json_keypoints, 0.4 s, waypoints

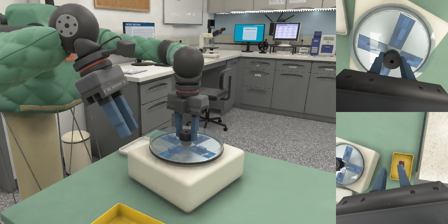R 652 -671 254, 45 -2 -89, -3 -100 1, 28. L 735 -417 145, 0 0 -100, 91 -42 0, 40. Camera 829 -1127 441, -20 93 -30, 98 20 0
{"right": {"points": [597.5, -668.8, 361.2, 652.6, -647.1, 254.2, 651.4, -694.8, 254.5]}, "left": {"points": [735.5, -417.6, 265.3, 762.8, -429.8, 145.3, 708.0, -404.6, 145.4]}}

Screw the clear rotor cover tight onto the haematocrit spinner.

{"right": {"points": [597.3, -668.6, 361.2, 652.4, -646.9, 254.1, 651.1, -694.6, 254.5]}, "left": {"points": [735.2, -416.3, 265.4, 741.5, -438.7, 145.3, 729.1, -393.1, 145.5]}}
